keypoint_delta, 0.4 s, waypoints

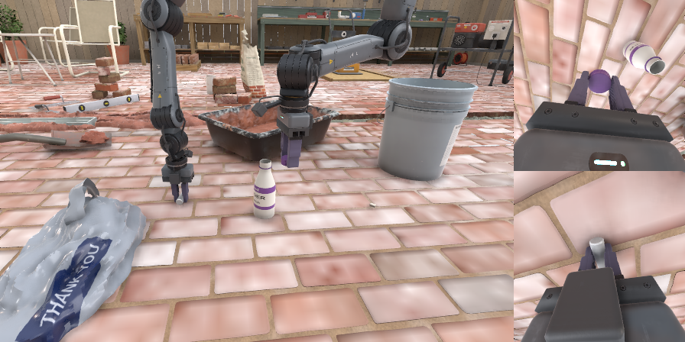R -257 509 839, 0 100 0, -100 0 3, 21. L 86 275 649, 0 100 0, -23 0 97, 39. Base. Camera 522, 1 43 90, 100 -1 0

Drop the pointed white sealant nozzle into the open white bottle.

R513452507493498479506498476 L500500500502500490498500509 B500500500
